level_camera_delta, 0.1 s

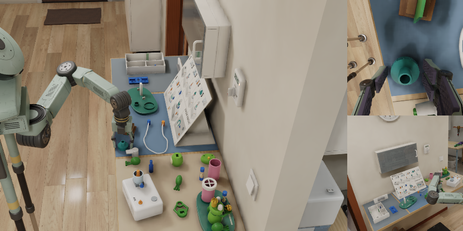R -183 1311 1445, 0 100 1, 100 0 0, 62. Base. Camera 1333, 2 62 79, 100 -4 0

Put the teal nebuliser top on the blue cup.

R500502500 B500500500
